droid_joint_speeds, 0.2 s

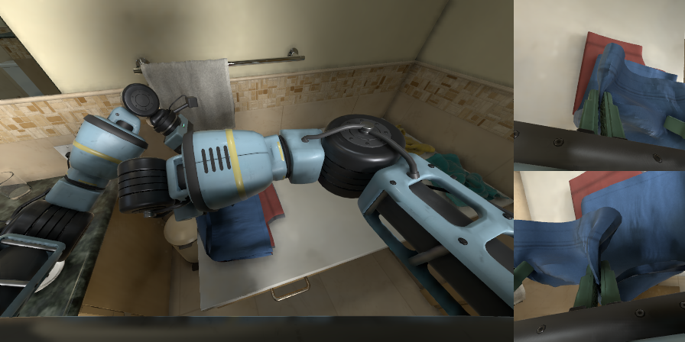R joints 116 -14 -96 87 -118 99 -3, 451 134 976, 53 -14 -83, -83 -28 -48, 6. L joints 82 28 -34 85 77 -97 -35, 585 156 1004, 9 -54 -84, -97 -24 5, 6. Torso joints 436. Base. Head 0 46. Camera 178 0 1349, 70 0 -72, 0 -100 0

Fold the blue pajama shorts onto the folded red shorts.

[0.27, 0.00, 0.01, 0.09, 0.13, 0.02, 0.07, 0.96, 0.13, -0.03, 0.13, 0.12, -0.03, -0.14, 0.09, 0.94, -0.056, 0.000, 0.000, 0.00, 0.00, 0.00]
